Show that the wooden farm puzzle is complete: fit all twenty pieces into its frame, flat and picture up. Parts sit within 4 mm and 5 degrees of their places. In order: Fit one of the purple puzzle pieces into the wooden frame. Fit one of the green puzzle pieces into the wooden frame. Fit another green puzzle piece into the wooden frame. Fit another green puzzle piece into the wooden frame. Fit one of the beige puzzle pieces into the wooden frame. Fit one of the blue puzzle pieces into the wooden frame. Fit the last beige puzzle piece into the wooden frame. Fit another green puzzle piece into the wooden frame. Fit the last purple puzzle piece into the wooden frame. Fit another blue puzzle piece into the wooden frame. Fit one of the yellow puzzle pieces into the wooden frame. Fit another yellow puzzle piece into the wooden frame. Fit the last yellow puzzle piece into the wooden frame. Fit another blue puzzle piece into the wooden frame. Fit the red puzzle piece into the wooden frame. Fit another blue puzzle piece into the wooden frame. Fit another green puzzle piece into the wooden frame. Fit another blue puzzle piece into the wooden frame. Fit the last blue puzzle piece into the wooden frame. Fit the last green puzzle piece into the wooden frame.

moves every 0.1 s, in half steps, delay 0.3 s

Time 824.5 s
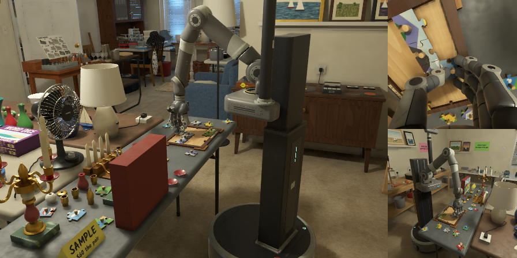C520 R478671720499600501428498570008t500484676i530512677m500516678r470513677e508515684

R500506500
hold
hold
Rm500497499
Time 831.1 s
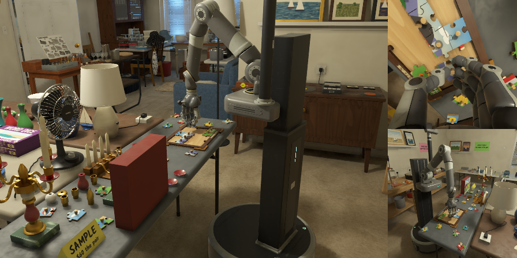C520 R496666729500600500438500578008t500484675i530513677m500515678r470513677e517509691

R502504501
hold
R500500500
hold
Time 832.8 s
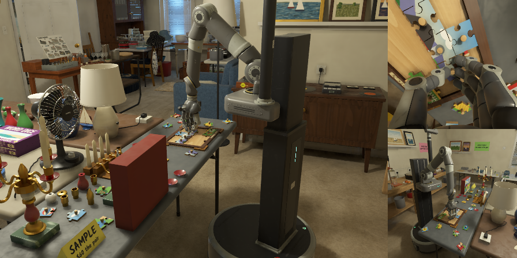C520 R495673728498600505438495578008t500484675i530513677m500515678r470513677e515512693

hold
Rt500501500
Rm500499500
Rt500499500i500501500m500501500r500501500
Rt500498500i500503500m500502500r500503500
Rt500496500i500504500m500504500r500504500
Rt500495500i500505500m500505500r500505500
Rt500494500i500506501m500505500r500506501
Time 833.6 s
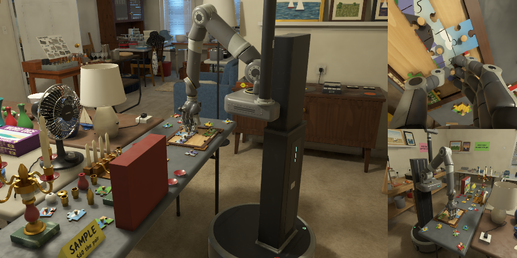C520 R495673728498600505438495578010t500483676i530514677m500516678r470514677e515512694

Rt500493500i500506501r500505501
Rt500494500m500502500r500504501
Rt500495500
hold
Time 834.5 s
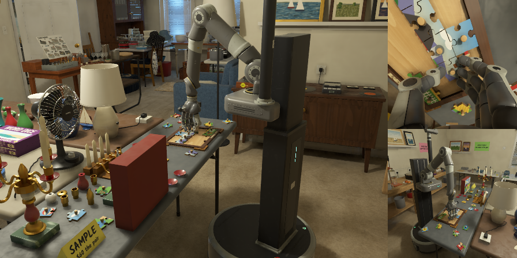C520 R495673728498600505438495578026t500473676i530522678m500522678r470522678e515512694

R493470522500494500500
R485472547500488500500t500502500e504496501
R478478574498480499500e499510521
R470488601498474499500e497526544
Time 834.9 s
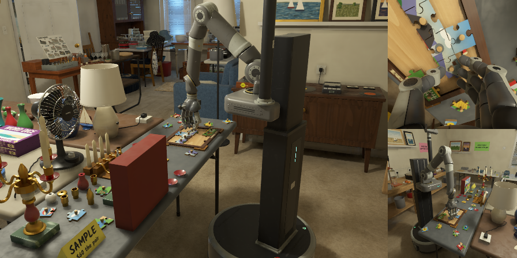C520 R495668730498600505436495577025t500474676i530522678m500522678r470522678e517509692

R465496619498470499500
R462500625498466499500
R462500625498466499500
R466504614498470499500
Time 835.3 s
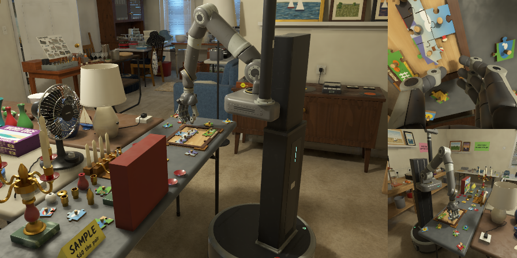C520 R488665751498600502423497563024t500475676i530522678m500522678r470522678e516515700

R471508596499474498500
R479512570500482500500
R486512543501488502500
R493512522
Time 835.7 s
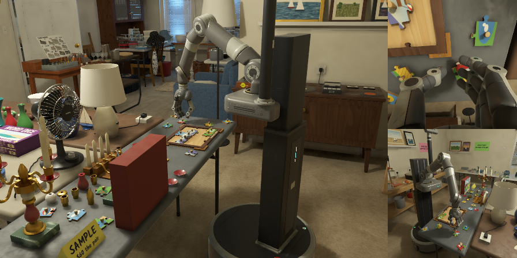C520 R481666776500600500410501543024t500475676i530522678m500522678r470522678e515528715

R498510507
hold
hold
hold
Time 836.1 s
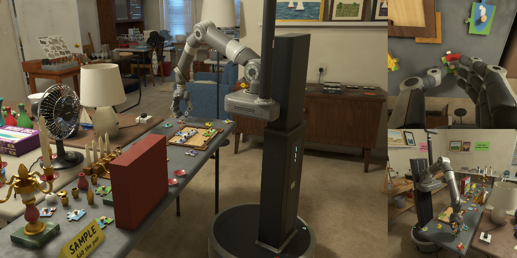C520 R479669782500600499408500538024t500475676i530522678m500522678r470522678e515533719

R500508500t500503499i500499500m500499500r500499500
R498518501t500504499m500498500r500498500
R500522500t500501500i500499500m500499500r500499500
R500522500t500503499i500499499m500498499r500498499
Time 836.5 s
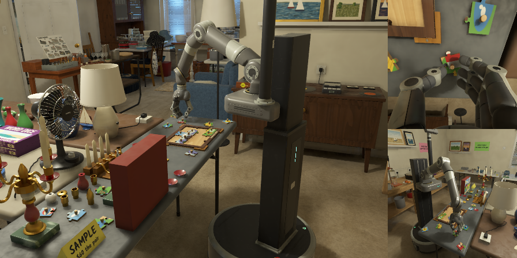C520 R479670782500600500408500538023t500475676i530522678m500522678r470522678e515533719

R500514500t500502500i500497500m500497500r500497500
R500508500t500504500i500496500m500495500r500495500
hold
Rt500504500i500496500m500495500r500495500
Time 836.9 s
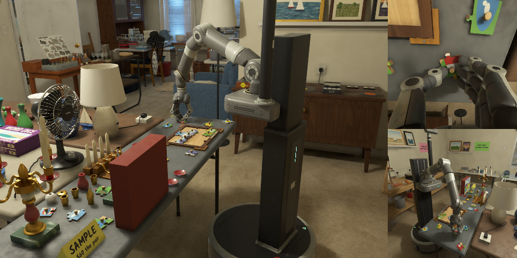C520 R479674782500600500408500538018t500478675i530520677m500520678r470520678e514536721

Rt500504500i500496500m500496500r500496500
Rt500501500i500499500m500501500r500501500
Rt500502500m500499500r500499500
Rt500502499i500500499m500498499
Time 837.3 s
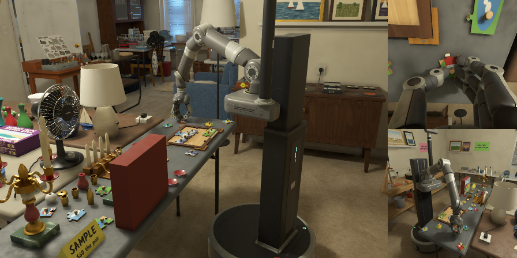C520 R479675782500600500408500538010t500482675i530516678m500515678r470515678e514537721

Rt500503499i500499500r500498499
R500494500m500497499
R500484500
R499470498
R500462494
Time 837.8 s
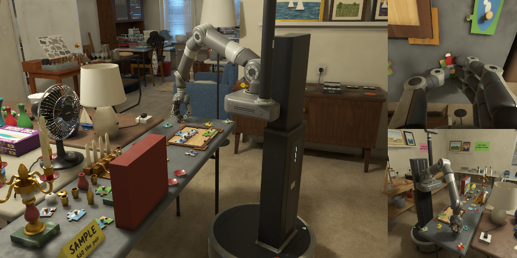C520 R479674782500600500408500538009t500483675i530515678m500515678r470513677e514536721

R507460480499502498500
R514464459499504498500
R524474434500506500500
R531486411500508500500e505444449
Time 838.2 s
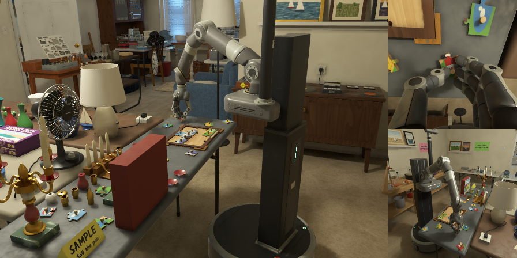C520 R479667780500600500408500539008t500483675i530515678m500515678r470513677e516530717

R535494396500512500500e504446443
R535498388499512498500e506450445
R539500387498512499500e509454446
R539500387498512501500
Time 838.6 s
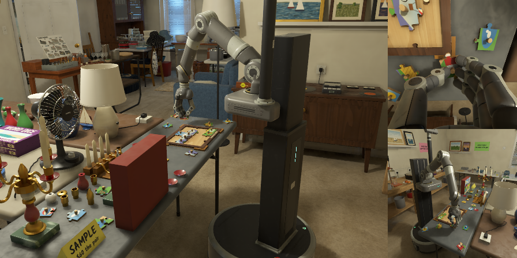C520 R485663762499600501411499545008t500483675i530515678m500515678r470513677e518517707

R537500387498512501500
R537500387498512499500
R536502392499510498500
R532506401499510498500
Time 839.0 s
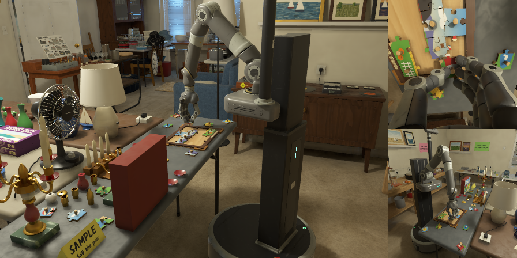C520 R494663736499600500415499553008t500483675i530515678m500515678r470513677e521507695

R527512423498508499500
R519520447498504499500
R509526471
R503526487
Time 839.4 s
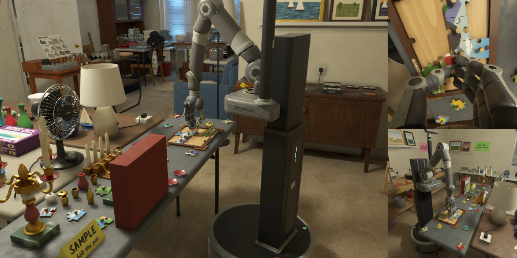C520 R501664715499600500420499559008t500483675i530515678m500515678r470513677e522503687

R501518498
R500512500
hold
hold
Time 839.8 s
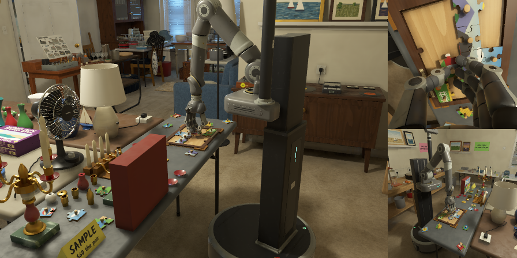C520 R502669711500600500420500560008t500483675i530515678m500515678r470513677e520505689

R501498502501502502500
hold
R500500500500500500500
hold
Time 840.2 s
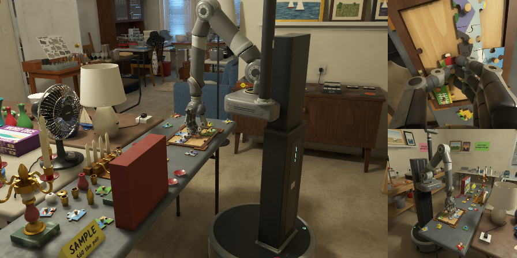C520 R502670711499600500420500560008t500483675i530515678m500515678r470513677e520506690

hold
R502502499501500502500
hold
R500506500501500502500
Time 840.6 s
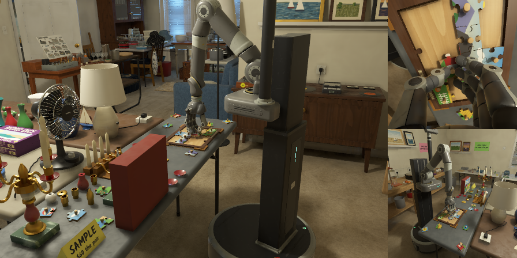C520 R502670711499600500420500560008t500483675i530515678m500515678r470513677e520506690

R500508500
R500510500
R500508500
R500508500
